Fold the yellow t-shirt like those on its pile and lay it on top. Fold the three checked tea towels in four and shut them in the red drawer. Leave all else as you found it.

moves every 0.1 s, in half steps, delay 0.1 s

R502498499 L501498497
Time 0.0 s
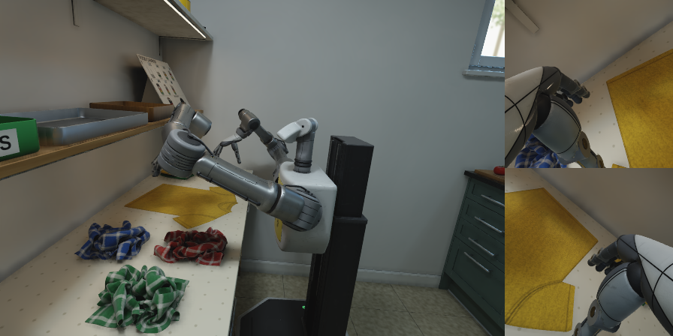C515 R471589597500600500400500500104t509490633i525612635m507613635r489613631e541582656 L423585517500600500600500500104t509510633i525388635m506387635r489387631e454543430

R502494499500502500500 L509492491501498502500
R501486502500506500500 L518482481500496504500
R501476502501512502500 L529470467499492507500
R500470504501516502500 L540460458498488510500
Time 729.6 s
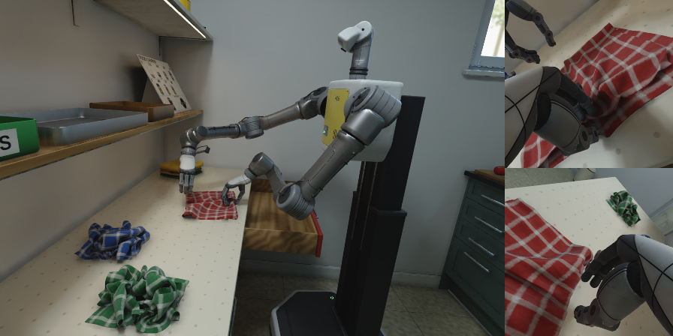C515 R434609540491600501517502401036t514524634i525577636m507577636r489577631e502546612 L485626550496600500600504505011t518455630i524430634m506425634r489427632e541587468

L528502503t498501501i500501500m500503500r500502500
L522502501t497507504i501498502r500503500
L517504499t497510504i501496502m500501501
Lt498509503r500503500
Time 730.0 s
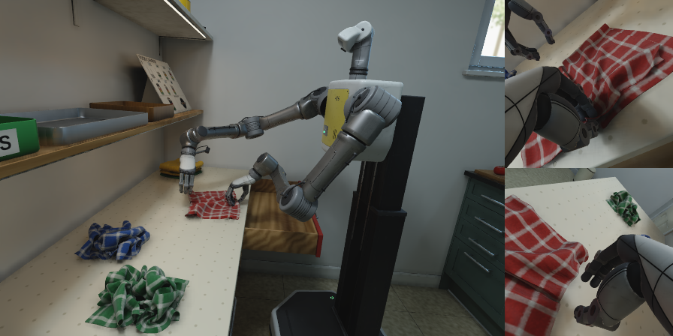C515 R434609540491600500517502401036t514524634i525577636m507577636r489577631e502546612 L489626551496600500600504505009t518454631i524431634m506426634r489429632e543589468

L506506499499500498500t498506502
Lt498513502i500497501r500497499
Lt498512501i501496501m500503500r500494499
R503496501500502500500 L505502498t498513501
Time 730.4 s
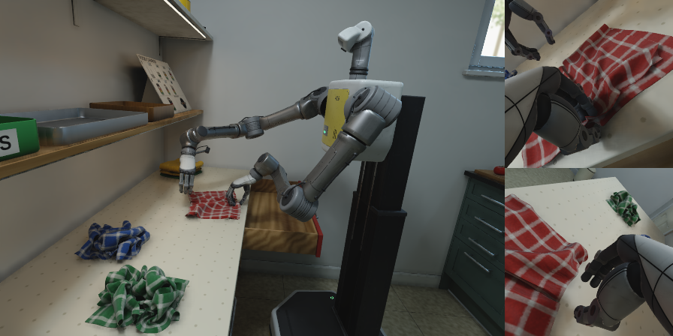C515 R434609540491600500517502401036t514524634i525577636m507577636r489577631e502546612 L489626551496600500600504505020t516463633i524429635m506424635r489429631e544589469

R505494506499508498500 L506494499t497515501i501492501m500500501r500495500
R508494514497516497500 L508484499t498512501i500492501
R514492520497524497500 L508472499t499505500i500496500
R519492527498528496500e522500543 L505466498t500498500i500501500m500499500
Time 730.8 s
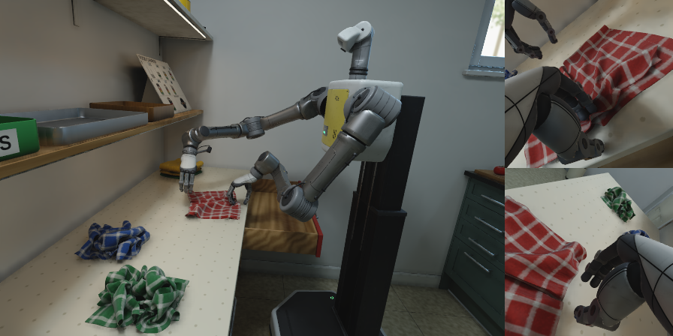C515 R435608542493600500508500400036t514524634i525577636m507577636r489577631e503546615 L490623551496600500600504505040t514479634i525421636m506424636r489423631e544589469

R523494531498532496500 L504470494m500499499
R527498534498536496500 L501474488499498498500
R529498535498536496500 L499478483t500498500
R530498537497536499500 L499480478t500499500e491494484
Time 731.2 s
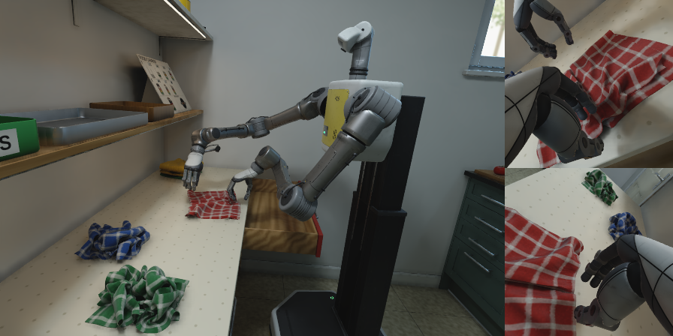C515 R439608549496600500483500401036t514524634i525577636m507577636r489577631e510547627 L491617550497600500600503506037t514476634i525423636m506423635r489423631e543589469

R533500538497536499500 L500484471500498500500e493496479
R534500537499536498500 L498484468
R534498535498536496500 L498486466501498497500
R535498534497536497500 L498488466
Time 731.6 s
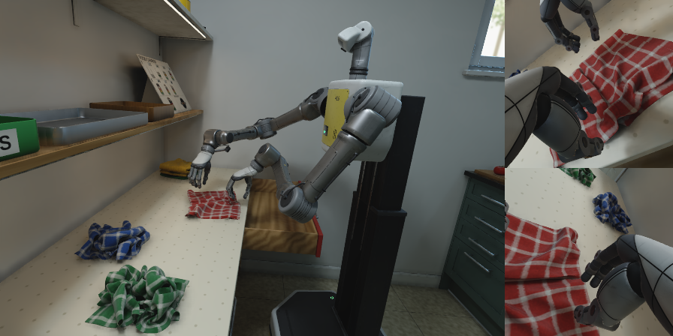C515 R446607558497600500457499410036t514524634i525577636m507577636r489577631e521549638 L490614544498600500600502507036t514475634i525423636m506423635r489423631e542589465

R535500534497536499500 L498492466499498498500
R534500531499536498500 L498494466
R535500528499534498500 L497496469500498500500
R534500526500536500500 L497498469500498500500
